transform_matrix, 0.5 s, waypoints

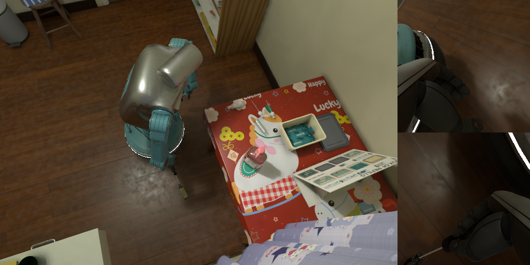R 209 -294 148, 40 -48 -78, -47 63 -62, 5, tips 16 35 124, 21 55 126, 5 55 125. L 194 302 230, 24 5 -97, 94 22 24, 42, tips 15 -18 124, 21 -75 125, 4 -75 125. Base. Camera 419 -721 2061, -3 38 -93, 99 16 3
right matrix: -0.787 -0.471 0.398 0.209 -0.616 0.627 -0.477 -0.294 -0.025 -0.620 -0.784 0.148; gripper: 0.005; thumb: 0.016 0.035 0.124; index: 0.021 0.055 0.126; middle: 0.005 0.055 0.125
left matrix: -0.229 0.944 0.237 0.194 0.974 0.223 0.050 0.302 -0.006 0.243 -0.970 0.230; gripper: 0.042; thumb: 0.015 -0.018 0.124; index: 0.021 -0.075 0.125; middle: 0.004 -0.075 0.125
base: 0.000 0.000 0.000

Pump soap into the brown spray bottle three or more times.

right matrix: -0.787 -0.470 0.399 0.210 -0.616 0.627 -0.477 -0.294 -0.026 -0.621 -0.784 0.147; gripper: 0.000; thumb: 0.017 0.048 0.120; index: 0.021 0.045 0.122; middle: 0.004 0.050 0.122
left gripper: 0.043
